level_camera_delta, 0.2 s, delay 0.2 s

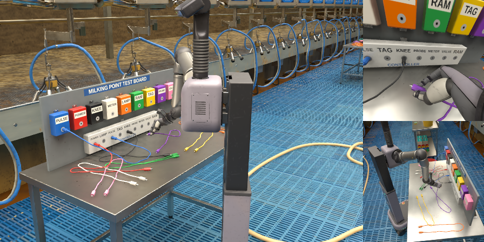R -171 653 1878, -57 78 -26, -35 6 94, 5, tips 13 26 104, 13 48 106, 5 38 53, -8 36 47. Base. Camera 1530, 0 30 95, 100 0 0

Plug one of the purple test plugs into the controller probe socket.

R476497535488575497495t503521492i504480491m500500500r500501500 B500500500
